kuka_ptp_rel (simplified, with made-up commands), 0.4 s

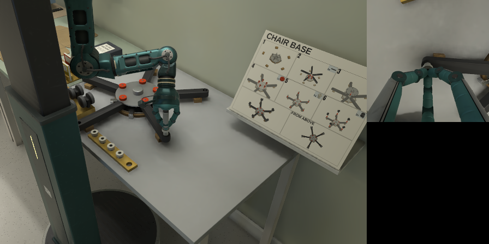R joints 34 -11 108 -40 -102 -87, 226 -182 871, 0 0 -100, 69 72 0, 1, tips 0 -9 151, 8 4 151, -7 4 151. Torso joints 809. Base. Camera -430 -895 1640, 57 55 -61, 71 -70 4

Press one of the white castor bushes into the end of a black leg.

PTP_REL {A1 0.05, A2 0.17, A3 -2.09, A4 0.31, A5 1.29, A6 1.06}
GRIP(0.0)
SET_thumb({thumb_x 0.0, thumb_y 4.9, thumb_z -2.2})
SET_index({index_x -5.6, index_y -3.4, index_z -3.7})
SET_middle({middle_x 5.5, middle_y -3.8, middle_z -3.6})
